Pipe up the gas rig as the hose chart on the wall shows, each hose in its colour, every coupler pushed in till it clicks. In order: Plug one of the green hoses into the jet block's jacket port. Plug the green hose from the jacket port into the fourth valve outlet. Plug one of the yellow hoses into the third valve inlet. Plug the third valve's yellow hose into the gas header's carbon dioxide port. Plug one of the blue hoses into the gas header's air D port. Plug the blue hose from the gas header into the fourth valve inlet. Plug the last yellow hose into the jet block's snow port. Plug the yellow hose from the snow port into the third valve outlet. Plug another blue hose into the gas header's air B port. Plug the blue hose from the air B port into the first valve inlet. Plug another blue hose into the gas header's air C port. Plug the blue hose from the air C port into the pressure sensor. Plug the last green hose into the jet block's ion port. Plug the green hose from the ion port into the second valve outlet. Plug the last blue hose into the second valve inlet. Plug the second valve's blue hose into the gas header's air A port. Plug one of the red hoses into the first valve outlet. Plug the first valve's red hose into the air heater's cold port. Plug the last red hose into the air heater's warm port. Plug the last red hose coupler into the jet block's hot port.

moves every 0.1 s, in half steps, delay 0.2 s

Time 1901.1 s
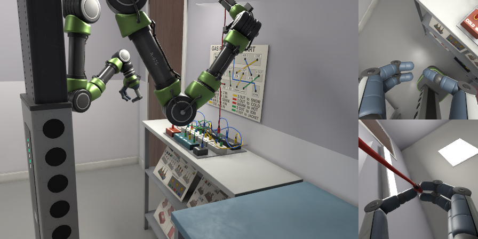C514 R541451538460438567430473434003t500489628i512511630m488509630e498548476 L435570621490594533588524459016t500517630i512484631m488484630e388557544

hold
hold
hold
hold
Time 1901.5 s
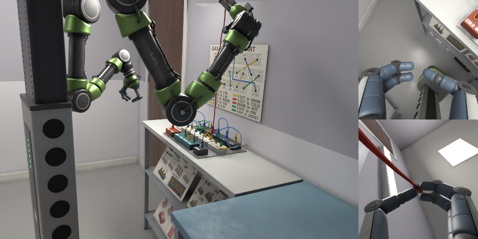C514 R541451538460438567430473434003t500489628i512511630m488509630e498548476 L435570621490594533588524459016t500517630i512484631m488484630e388557544

hold
hold
hold
hold
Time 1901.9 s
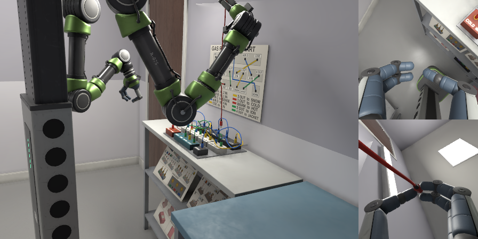C514 R541451538460438567430473434003t500489628i512511630m488509630e498548476 L435570621490594533588524459016t500517630i512484631m488484630e388557544

hold
hold
hold
hold
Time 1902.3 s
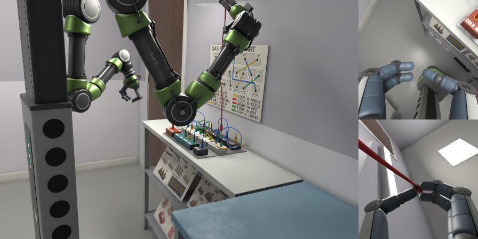C514 R541451538460438567430473434003t500489628i512511630m488509630e498548476 L435570621490594533588524459016t500517630i512484631m488484630e388557544

hold
hold
hold
hold
